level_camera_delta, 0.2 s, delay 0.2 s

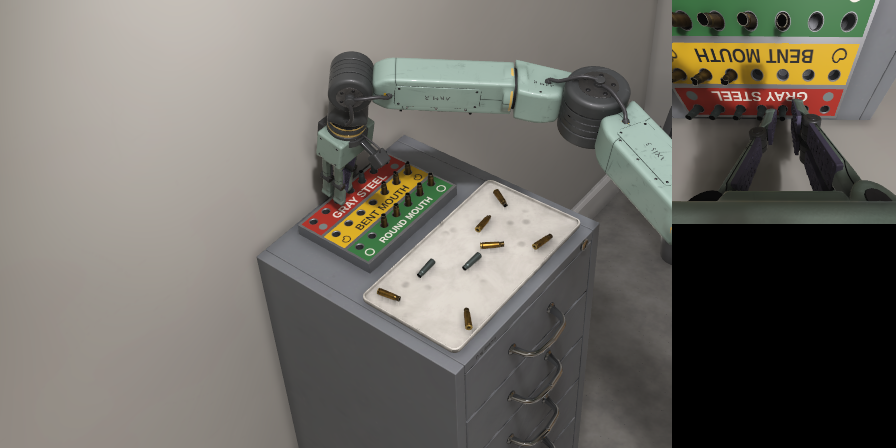R -112 1151 1326, -16 97 15, -66 0 -75, 19. Base. Camera 1998, -7 68 73, 99 10 0

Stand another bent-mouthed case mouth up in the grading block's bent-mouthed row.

R531496425495493492500 B500500500
